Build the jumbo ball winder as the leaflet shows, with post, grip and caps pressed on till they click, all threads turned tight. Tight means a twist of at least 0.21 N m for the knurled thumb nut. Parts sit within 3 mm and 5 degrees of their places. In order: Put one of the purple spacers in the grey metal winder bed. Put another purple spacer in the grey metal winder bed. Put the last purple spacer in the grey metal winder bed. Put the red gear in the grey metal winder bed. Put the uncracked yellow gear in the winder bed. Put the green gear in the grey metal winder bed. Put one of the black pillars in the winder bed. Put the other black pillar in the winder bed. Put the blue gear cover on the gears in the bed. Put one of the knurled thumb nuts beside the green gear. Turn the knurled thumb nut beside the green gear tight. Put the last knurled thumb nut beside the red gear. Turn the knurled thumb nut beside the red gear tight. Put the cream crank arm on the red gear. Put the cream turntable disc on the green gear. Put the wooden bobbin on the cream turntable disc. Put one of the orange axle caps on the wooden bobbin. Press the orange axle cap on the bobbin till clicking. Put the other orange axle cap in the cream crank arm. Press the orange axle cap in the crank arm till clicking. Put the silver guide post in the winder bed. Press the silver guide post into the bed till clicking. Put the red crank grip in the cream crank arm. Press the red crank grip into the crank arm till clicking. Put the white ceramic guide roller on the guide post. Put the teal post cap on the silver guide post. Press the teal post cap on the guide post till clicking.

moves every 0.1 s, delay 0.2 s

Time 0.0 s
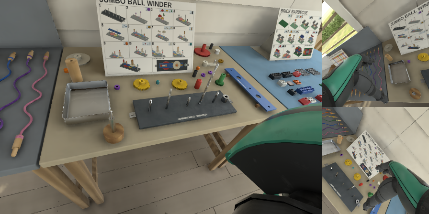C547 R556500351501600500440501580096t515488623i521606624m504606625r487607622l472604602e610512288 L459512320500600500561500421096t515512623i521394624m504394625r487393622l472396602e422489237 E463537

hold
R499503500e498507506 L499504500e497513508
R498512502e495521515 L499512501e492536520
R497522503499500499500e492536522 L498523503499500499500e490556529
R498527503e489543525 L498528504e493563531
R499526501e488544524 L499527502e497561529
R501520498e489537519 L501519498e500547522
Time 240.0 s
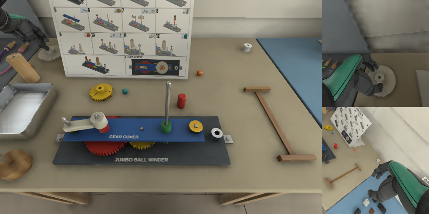C553 R613512300492600495456501590039t515520625i524574626m507574625r490541566l478539559e628524225 L386576385529594517551499414042t515482624i524425625m506424625r490460566l478461559e393534271 E500534

L502515503
L501512502
L500509500
L500506500
hold
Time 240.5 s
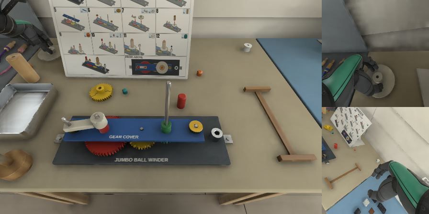C553 R613512300492600495456501590039t515520625i524574626m507574625r490541566l478539559e628524225 L386581386530594517550500414042t515482624i524425625m506424625r490460566l478461559e394537272 E500534

hold
hold
Lt500498501i500502501m500502501
L500504499t500495500i500504500m500504500
Lt500495500i500505500m500504501
Lt500495500i500506500m500504501
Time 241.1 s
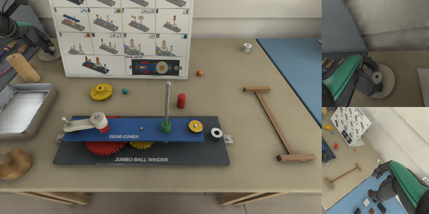C553 R613512300492600495456501590039t515520625i524574626m507574625r490541566l478539559e628524226 L386582387529594518550501414041t515481624i524425626m506425625r490460566l478461559e394537272 E500534

Lt500496500i500505500m500504501
L500504499498500500500t500501500i500505500m500504500
Li500506500m499505500
Li500505500m499505500
Li500505500
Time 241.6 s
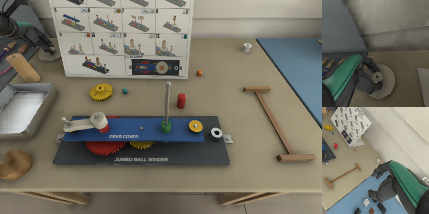C553 R613512300492600495456501590039t515520625i524574626m507574625r490541566l478539559e628524226 L386582386529594518550501414031t515477625i524434625m507429625r490460566l478461559e394537272 E500534

Li500500499m500504501
Li500499500
Lm500503501
Lm500504500
Lm500504500
Lm500502501
Lt500493499i500503499m499500500
Lt500489498i499505498m499502499r500500497l500500498
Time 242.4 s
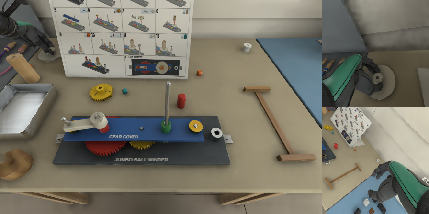C553 R613512300492600495456501590039t515520625i524574626m507574625r490541566l478539559e628524226 L386582386529594517550500414028t515479625i524436626m507436625r490460566l478461559e395537273 E500534

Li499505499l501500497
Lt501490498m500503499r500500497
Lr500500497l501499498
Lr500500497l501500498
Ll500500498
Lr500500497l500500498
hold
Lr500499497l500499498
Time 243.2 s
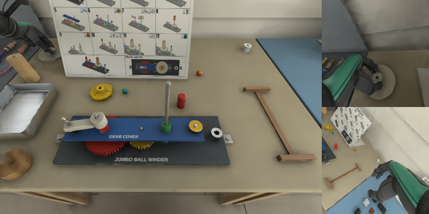C553 R613512300492600495456501590039t515520625i524574626m507574625r490541566l478539559e628524226 L386582386529594517550500414025t515477624i523438625m507437624r490460560l479460554e395537273 E500534

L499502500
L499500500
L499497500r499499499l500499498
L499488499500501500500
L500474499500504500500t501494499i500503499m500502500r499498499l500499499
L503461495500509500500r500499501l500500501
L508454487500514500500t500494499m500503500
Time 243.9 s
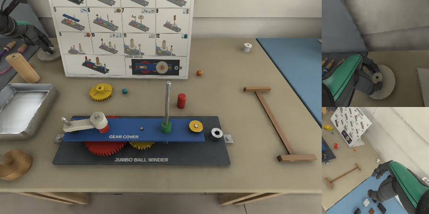C553 R613512300492600495456501590039t515520625i524574626m507574625r490541566l478539559e628524225 L386581386529594517550500414025t515477624i523437626m507436625r490459557l478459551e395536272 E500534

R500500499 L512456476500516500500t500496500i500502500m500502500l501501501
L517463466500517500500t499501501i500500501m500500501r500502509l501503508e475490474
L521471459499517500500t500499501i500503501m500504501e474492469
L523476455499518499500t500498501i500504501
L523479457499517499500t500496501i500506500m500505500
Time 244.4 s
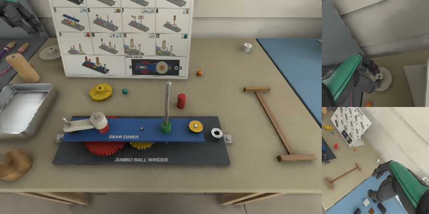C553 R612512300492600495456501590039t515520625i524574626m507574625r490541566l478539559e628524225 L391561378532594510530500405015t515470623i523441625m507439625r490459559l479460554e388531266 E500534

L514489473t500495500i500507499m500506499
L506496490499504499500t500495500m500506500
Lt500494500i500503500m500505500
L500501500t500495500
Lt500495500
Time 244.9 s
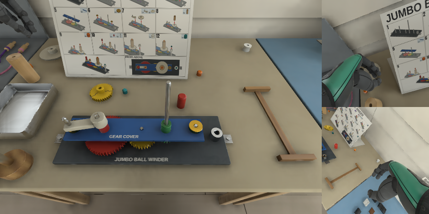C553 R612511300492600495456501590039t515520625i524574626m507574625r490541566l478539559e628524226 L400552362533594503510500400003t515466624i524449625m507447625r490460566l479461560e380529255 E500534

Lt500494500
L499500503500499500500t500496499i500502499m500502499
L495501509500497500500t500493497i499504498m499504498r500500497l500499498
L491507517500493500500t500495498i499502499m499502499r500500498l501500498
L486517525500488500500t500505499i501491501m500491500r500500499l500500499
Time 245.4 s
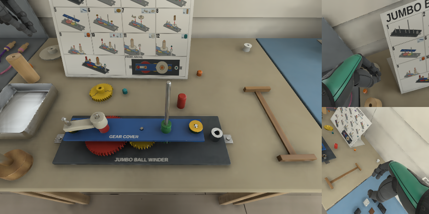C553 R612511300492600495456501590039t515520625i524574626m507574625r490541566l478539559e628524225 L400553362534594503509499400000t515460625i524449626m507449625r490460566l479461560e381529256 E500534

L483526531501483500500t500518501i501482501m500481501r500500501l500500501
L481531534501481501500t500522500i501477500m500478500r500500502
L482532533501481501500t500518500i499483499m500482500
L484531530501482501500i499490500
L487528524501485501500t500504500i499496500
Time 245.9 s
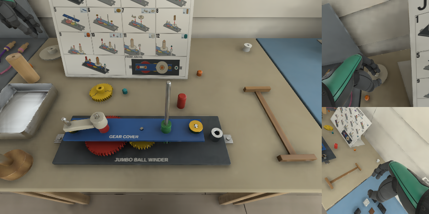C553 R612512300492600495456501590039t515520625i524574626m507574625r490541566l478539559e628524225 L392561375532594510531500405024t515473625i525434626m506434625r490460565l478461559e386531264 E500534

L491523516501490501500
L495517509501495500500
hold
L499502501
hold
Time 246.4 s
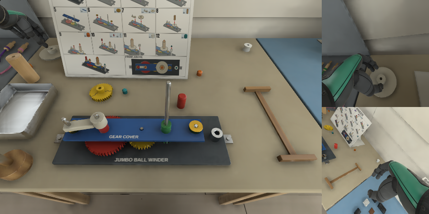C553 R612512300492600495456501590039t515520625i524574626m507574625r490541566l478539559e628524225 L386574386529594517550500413043t515482624i523424626m506424625r490460566l478461559e394535272 E500534

hold
L503506500499499500500
L505513500
L505516500
L502513500
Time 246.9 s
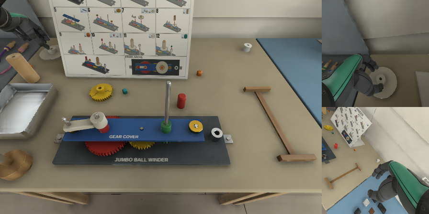C553 R612512300492600495456501590039t515520625i524574626m507574625r490541566l478539559e628524225 L387576386529594517551500414043t515482624i523424626m506424625r490460566l478461559e394535272 E500534

L500509500
L500507500
hold
hold
hold
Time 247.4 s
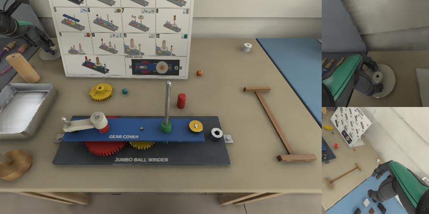C553 R612512300492600495456501590039t515520625i524574626m507574625r490541566l478539559e628524225 L387582386529594517551500414043t515482624i523424626m506424625r490460566l478461559e395538272 E500534

Lt500494500i500505500m500504501
hold
Lt500494500i500505500m500504500
L500502499t500496500i500505500m500505500
Lt500496500i500505500m500505500
Lt500501500i500505500m500505500
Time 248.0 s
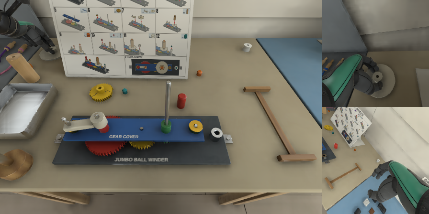C553 R612512300492600495456501590039t515520625i524574626m507574625r490541566l478539559e628524225 L388582386529594517551500414033t515476624i523429626m506427625r490460566l478461559e395538272 E500534

Li500506500m500505500
Li500501500m500505500
Lm500504501
Lm500504501
Lm500502500
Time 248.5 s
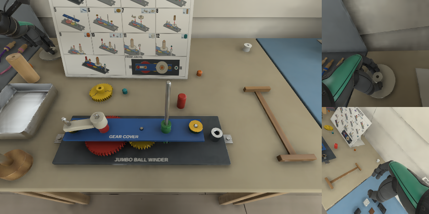C553 R612512300492600495456501590039t515520625i524574626m507574625r490541566l478539559e628524225 L387582386529594517551500414028t515478624i523435626m507435625r490460566l478461559e394538272 E500534

Lt500495499i500504499r500500499
Lt501490498i500506498m499502498r500500497l501500498
Lt501490498i500505499
Lm499503499r500500497l501499497
Lr500500497
Li499504499l500500498
Lr500500497l500500498
hold
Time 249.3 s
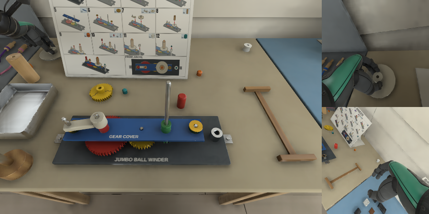C553 R612512300492600495456501590039t515520625i524574626m507574625r490541566l478539559e628524225 L388582386529594517551500414025t515476624i524436625m506437624r490460562l479460556e394538272 E500534

Lm500502500r500499497l500499498
L499500500
L499498500r500499498l500499498
L500495500
L500491500t500494499i500503499m500501500r500499499e499493500
L500479500500503500500
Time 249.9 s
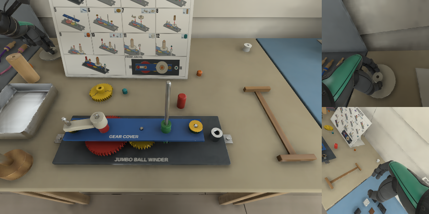C553 R612512300492600495456501590039t515520625i524574626m507574625r490541566l478539559e628524225 L387582386529594517551500414025t515476624i524436625m506437625r490459558l478459553e395538272 E500534

L500466500500507500500
L501454498500511500500i499504499r500499501l500500501
L503449494500514500500t501493499m500502499
L508449485500517500500t501492499i499505499m500503499r499499500l501500500
L513454475500518500500r499499499l500500499
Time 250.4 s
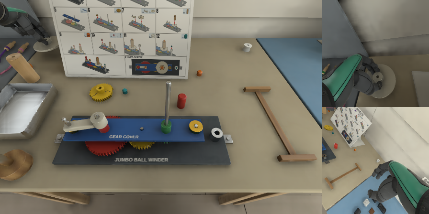C553 R612512300492600495456501590039t515520625i524574626m507574625r490541566l478539559e628524225 L388569386530594515544500410025t515476624i524436625m506436625r490458557l478459552e395533273 E500534

L517464464500518500500t501491499i499506499m500504499r500500498e476493476
L521474457500517500500l500499499e472497470
L524482452499517500500t501491498r500500499e473501467
L525486451499517499500e476501466
L525488451499518499500
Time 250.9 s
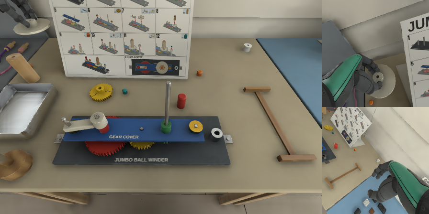C553 R613512300492600495456501590039t515520625i524574626m507574625r490541566l478539559e628524225 L395549372533594506516501401024t515476625i524436626m506437625r490457557l478459552e387528265 E500534

L526488451499518499500
L530488453499518499500
L534489455498518499500
L538490459498518499500
L542491463499518500500
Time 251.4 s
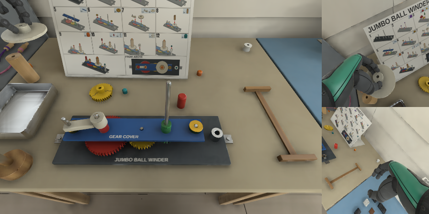C553 R613511299492600495456501590039t515520625i524574626m507574625r490541566l478539559e628524225 L408543348533594496486500401024t515476624i523436626m506437625r490457556l478458551e378528249 E500534

L546492468499517500500
L549493471499517499500
L550494473499517499500e503497507
L551494473499518499500e505495511
L551493473499518500500
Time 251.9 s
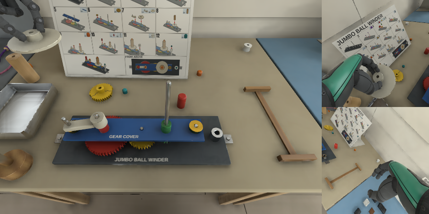C553 R612511299492600495456501590039t515520625i524574626m507574625r490541566l478539559e628524225 L430538330529594485457499410024t515476624i523436626m506437625r490457556l478458551e376528246 E500534

L551493473499518500500
L550493474499517500500
L550493474499517499500
L550493474500517499500
L551493473500517499500e517494525
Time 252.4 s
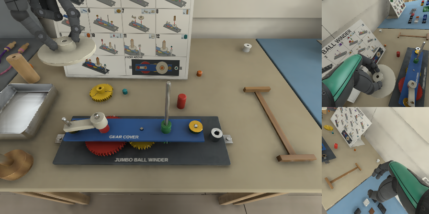C553 R612512300492600495456501590039t515520625i524574626m507574625r490541566l478539559e628524225 L455535317523594476432498427024t515476624i523436626m506437625r490457556l478458551e380527253 E500534

L551493474500517500500e520493527
L550493474500517500500
L550493474500517500500
L548493474500516499500
L543495477499514499500
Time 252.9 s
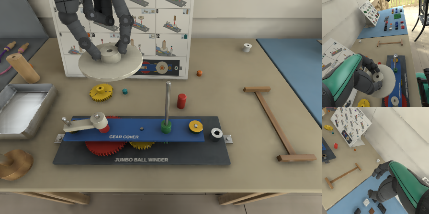C553 R612512300492600495456501590039t515520625i524574626m507574625r490541566l478539559e628524225 L480532304515594470413498451024t515476624i523436626m506437625r490457556l478458551e389525267 E500534

L536498481499512499500
L526503486500508500500
L516506491500504500500e508499506
L507505495
L501502499500500499500
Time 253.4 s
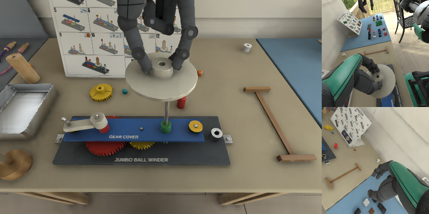C553 R612512300492600495456501590039t515520625i524574626m507574625r490541566l478539559e628524225 L499530294508594467404498471024t515476624i523436626m506437625r490457556l478458551e403523279 E500534

L500499500
hold
hold
L499500502498500499500
L498500504495500498500
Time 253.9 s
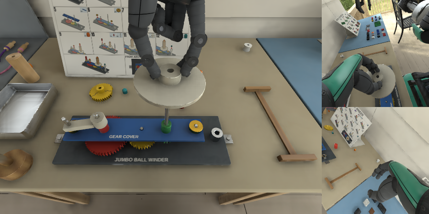C553 R612511299492600495456501590039t515520625i524574626m507574625r490541566l478539559e628524225 L502532293508594467404498473024t515476624i523436626m506437625r490457556l478458551e403523279 E500534

L498501504
L499502501
L500502499
L500502499
L500503500
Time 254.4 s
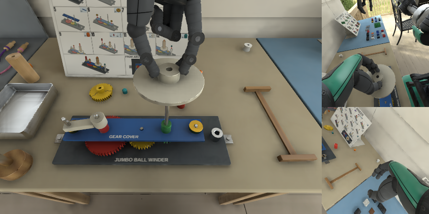C553 R612511299492600495456501590039t515520625i524574626m507574625r490541566l478539559e628524225 L501532294510592463404499473024t515476624i523436626m506437625r490457556l478458551e403525279 E500534

L500503500
L500503500
L500503499
hold
hold
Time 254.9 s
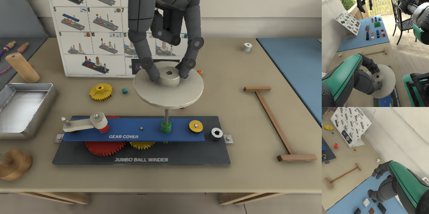C553 R612511299492600495456501590039t515520625i524574626m507574625r490541566l478539559e628524225 L502534294510592463404499473024t515476624i523436626m506437625r490457556l478458551e403525279 E500534

hold
L499505500502500500500
L499511499504500499500
L499519499
L500524500
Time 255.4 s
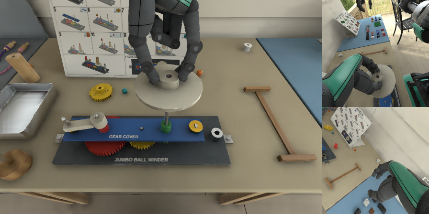C553 R612511299492600495456501590039t515520625i524574626m507574625r490541566l478539559e628524225 L501536294509593464404499473024t515476624i523436626m506437625r490457556l478458551e402526279 E500534

L500529500e493511495
L500531500i499507498
L499530499
L500528499
L500524500t501495499i499505498m500502499
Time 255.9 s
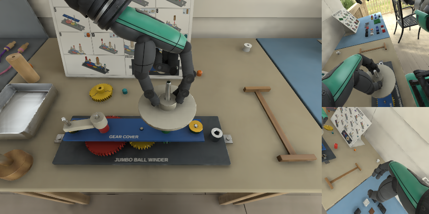C553 R612512300492600495456501590039t515520625i524574626m507574625r490541566l478539559e628524225 L501550294510594466404501473024t515476624i524436626m506437625r490457556l478458551e399531277 E500534

L500521500r500500501l501501501
L500517500t501494499
L499514499r500501501
L499510499
L500507500
